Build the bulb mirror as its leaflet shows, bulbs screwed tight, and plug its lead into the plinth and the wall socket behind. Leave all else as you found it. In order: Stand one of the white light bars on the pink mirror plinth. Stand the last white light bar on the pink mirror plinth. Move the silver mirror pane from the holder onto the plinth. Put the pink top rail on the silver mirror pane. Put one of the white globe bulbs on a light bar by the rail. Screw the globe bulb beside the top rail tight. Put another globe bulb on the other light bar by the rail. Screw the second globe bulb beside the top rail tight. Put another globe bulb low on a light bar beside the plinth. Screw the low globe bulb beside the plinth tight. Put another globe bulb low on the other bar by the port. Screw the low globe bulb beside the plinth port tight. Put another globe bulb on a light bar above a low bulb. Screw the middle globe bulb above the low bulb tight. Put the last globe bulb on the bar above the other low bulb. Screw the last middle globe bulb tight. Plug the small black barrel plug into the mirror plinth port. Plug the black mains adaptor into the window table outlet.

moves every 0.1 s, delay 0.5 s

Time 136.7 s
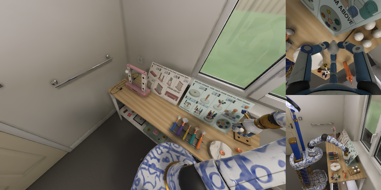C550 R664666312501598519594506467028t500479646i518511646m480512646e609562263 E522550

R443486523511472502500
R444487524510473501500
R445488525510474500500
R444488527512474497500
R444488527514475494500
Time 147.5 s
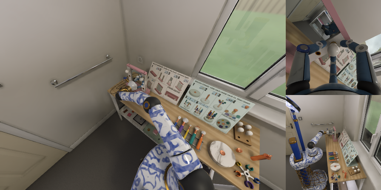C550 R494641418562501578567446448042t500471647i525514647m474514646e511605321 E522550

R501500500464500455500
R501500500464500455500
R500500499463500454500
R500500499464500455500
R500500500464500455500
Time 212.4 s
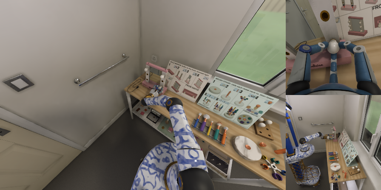C550 R543677424562512578544577453028t500477646i519513647m483512647e545617329 E522550

R499499499508501511500
hold
hold
hold
R500499499500500500500
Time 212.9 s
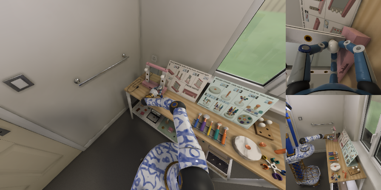C550 R543677424562512578462591516028t500476645i520512647m485511646e552625328 E522550

Ri485492492m510489493
hold
hold
Rt500506498i490494495m508492495
Rt500502500i497498499m503498499
Rt500499500i501500500m500501500
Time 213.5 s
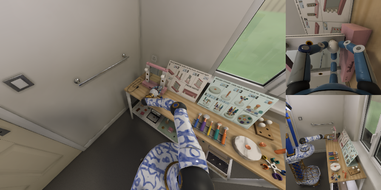C550 R543677424561512578453585524028t500476645i520512647m484511646e553626327 E522550

Rt500499500i501500500m499501500
Rt500498500i501500500m498500500
Rt500497500i501500500m498500500
Rt500497500i502500499m497501500
Rt500499500
R500500500t500501500
Ri500498499
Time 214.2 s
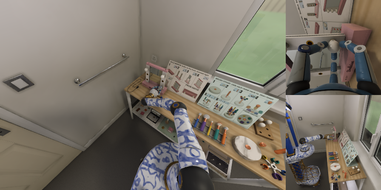C550 R543677424561512578454585523032t500475646i522514648m483512646e553626328 E522550

R500500500496499495500i500498499
R500499499483496479500i500498499
R499499498471494463500
R500499499466493457500i499500500
R500499500466493456500
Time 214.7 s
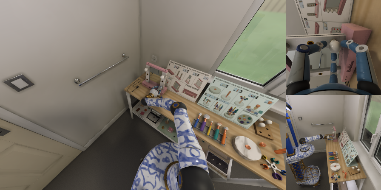C550 R543677424561512578454586523038t500473646i525516647m480513646e553626328 E522550

R500499499466493456500t500499500i501501500m496502500
R500499499465493456500
R500499500465493456500m496502499
R499500500465493456500m498501499
R499500499465493456500m500501500
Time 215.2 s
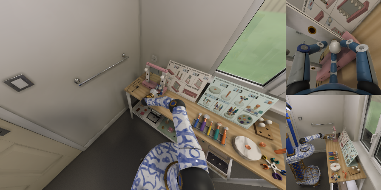C550 R543677424561513578507598479037t500474646i525514646m479513646e550620329 E522550

R500500499465493456500t500499500m501500500
R500501499466493456500t500499501m500499501
R500500500465493455500t500499501
R500500499465493456500
R500500499465493456500t500499500i499500500
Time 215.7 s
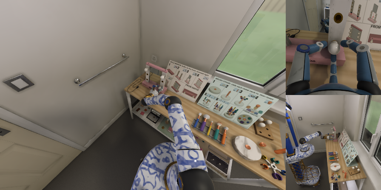C550 R543677424560513579574528439042t500473646i526515646m475515646e542613329 E522550

R500500499465493455500
R500500499466493456500
R500500499466493456500
R501500499469493460500
R500500500481496477500
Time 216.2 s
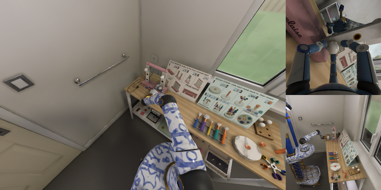C550 R543677423561514578561429465043t500471647i526515646m475515647e534609328 E522550

hold
hold
Rm501500500
Rt500505500i497497500m505497500
hold
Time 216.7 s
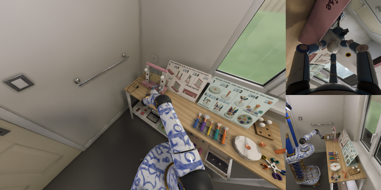C550 R543677423561513578490403524043t500471646i525515646m475515647e526607327 E522550

Rt500505500i497498500m505497500
Rt500505500i496498500m505497500
Rt500505500i496498500m505497500
Rt500499500m500500499
Ri496498500m500500499
Rt500505498i497498498m506496497
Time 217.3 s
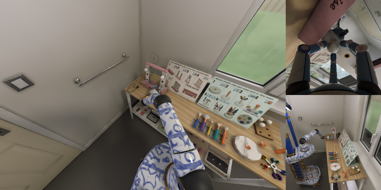C550 R543677423561514578488404526036t500474646i523513646m478513647e526607326 E522550

Rt500511497i491495496m512493495
Rt500512496i489494495m514492494
R501499500509502511500i489494495
R502499501522505529500m513492494
R502499502531507540500e516503503
R502499502533508543500t500511495i487494494m514490493
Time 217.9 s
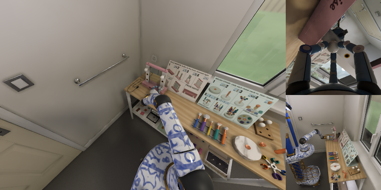C550 R543677423561514578488404526029t500477647i519511646m481511647e526607326 E522550

R501499502534507543500t500513495i485493493m515489492
R501499501534507542500t500514494i484492492m518489490
R501499502533508542500i485492493
R501499502534508543500
R500499502534508543500i486491493
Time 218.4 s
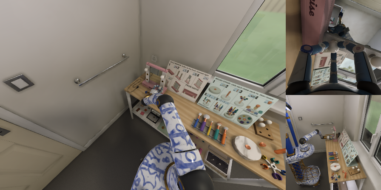C550 R543677423561514578533406492027t500478647i519510646m482511647e529607327 E522550

R501498502534508543500
R501498502534507542500
R501498502534507542500
R501498502533508543500t500510496i486489492m519488490
R501498502533508543500t500506498i489491495m514490493
